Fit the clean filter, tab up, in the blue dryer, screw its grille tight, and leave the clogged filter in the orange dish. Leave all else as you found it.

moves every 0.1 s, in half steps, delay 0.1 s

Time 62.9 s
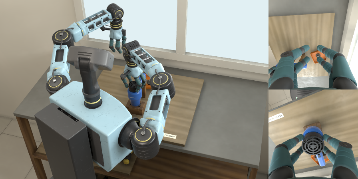C542 R485817613500600500415500553048t520468630i519532631m481532631r481467631e517760543 L465802671500600500536500593019t519517631i519482631m481483631r481518631e406756623

R501500496500376500500i500502500m500502500r500499500
R501498496500372500500t499499501r500498500
R501498496500370500500
R499498496502370499500t499499501
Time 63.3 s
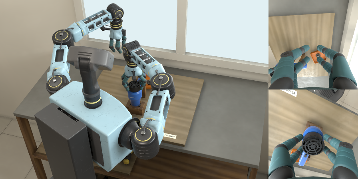C542 R486817613500600500404500472051t519467631i519534631m481534631r481466631e518761543 L465802671500600500536500593019t519517631i519482631m481483631r481518631e406756623

R499498496502370499500t500499500
R499498496500370500500
R501500496500372500500
R501500498500372500500
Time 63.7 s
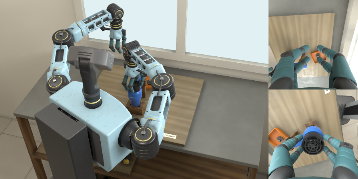C542 R485817613500600500455500411052t519466631i519534631m481534631r481466631e518762543 L465802671500600500536500593019t519517631i519482631m481483631r481518631e406756623

R501498498502370499500
R501498496502370499500
R499498496500370500500
R501498496500370500500
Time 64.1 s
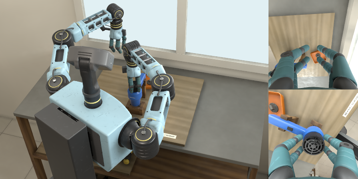C542 R486817613500600500525500403052t519466631i519534631m481534631r481466631e518762543 L464802671500600500536500593019t519517631i519482631m481483631r481518631e406756623

R499498496500370500500
R499500496500372500500
R499500496500372500500
R501500496501378502500
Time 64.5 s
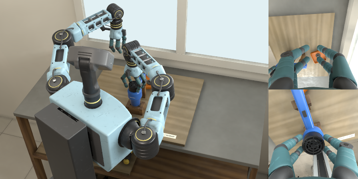C542 R485817613500600499592500460052t519466631i519534631m481534631r481466631e517763543 L465802671500600500536500593019t519517631i519482631m481483631r481518631e406756623

R501498496501416502500
R501498496502458499500
R501498496502488499500
hold
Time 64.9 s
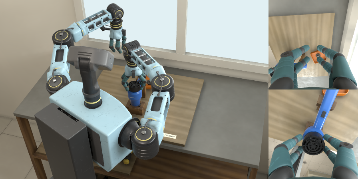C542 R485817613500600500600500506052t519466631i519534631m481534631r481466631e518763543 L465802671500600500536500593019t519517631i519482631m481483631r481518631e406756623

hold
R499498498500502500500t500506500i500494500m500494500r500506500
Rt500512500i500488500m500488500r500512500
R501498498500504500500t500509500i500492500m500492500r500509500
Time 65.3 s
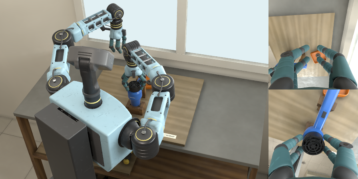C542 R486817613500600500600500507044t519470631i519530631m481531631r481469631e518763543 L465802671500600500536500593019t519517631i519482631m481483631r481518631e406756623

R501500496500510500500t500506499i500489498m500489498r500511498
R501500496500530500500t500515495i500474491m500473491r500525492
R501500496500552500500t500525491i500461483m500460482r500538483
R501500496500582500500t500524491i500462483r500538483
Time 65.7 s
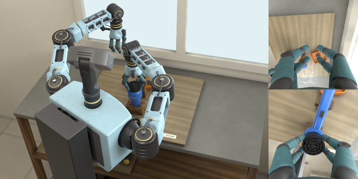C542 R486817613500600500600500495040t519472631i519528631m481529631r481471631e518763543 L464802671500600500536500593019t519517631i519482631m481483631r481518631e406756623

R499498496500604500500t499523491
R499498496500618500500
R499498496502624499500i500463483
R501498496502626499500
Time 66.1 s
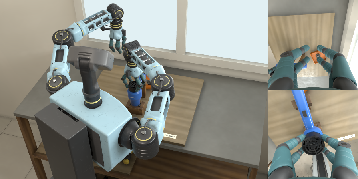C542 R485817613500600500570500429038t519473630i519528631m481528631r481472631e518763543 L465802671500600500536500593019t519517631i519482631m481483631r481518631e406756623

R501498496500626500500
R501498496500624500500
R501498496500624500500
R501498496502624499500
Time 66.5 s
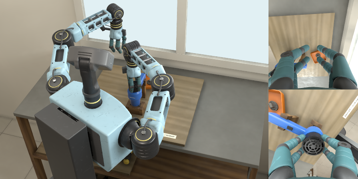C542 R486817613500600500509500400038t519473630i519528631m481528631r481472631e518762543 L464802671500600500536500593019t519517631i519482631m481483631r481518631e406756623

R501498498502626499500
R499498498500626500500
R499498498500624500500
R501498498500624500500
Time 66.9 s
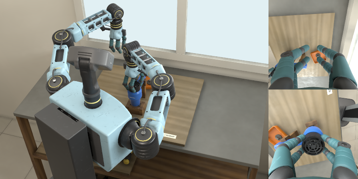C542 R485817613500600500428500430038t519473630i519528631m481528631r481472631e517762543 L464801671500600500536500593019t519517631i519482631m481483631r481518631e406756623

R501498498500622500500
R501498498500608500500
R501498496500592500500
R501498496500572500500
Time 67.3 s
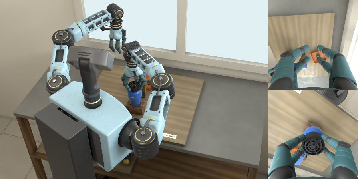C542 R485817613500600500401500485038t519473630i519528631m481528631r481472631e517761543 L464802671500600500536500593019t519517631i519482631m481483631r481518631e406756623

R501500496500560500500
R501498498499548498500
R501498498499540498500
R503500497500528500500
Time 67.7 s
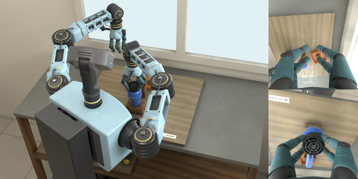C542 R485817613500600500402500521038t519473630i519527631m481528631r481473630e517760543 L464802671500600500536500593019t519517631i519482631m481483631r481518631e406756623

L501498496
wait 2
Rt500517495i500471489m500470489r500528490
R503498497500510500500t500506499i500490498m500489498r500510498
Rt500499500i500501500m500501500r500499500
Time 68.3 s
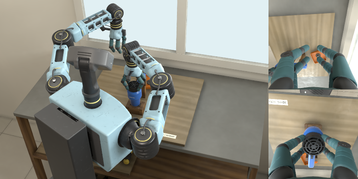C542 R485817613500600500403500524039t518473630i519528631m481529631r481473630e517761543 L464802671500600500536500593019t519517631i519482631m481483631r481518631e406756623

R503496497t500497500i500503500m500503500r500497500
R501482498t500495500i500504500m500504500r500495500
R501460496t500485501i500514500m500513500r500484500
R499428496t500484501i500515500m500512500r500483500
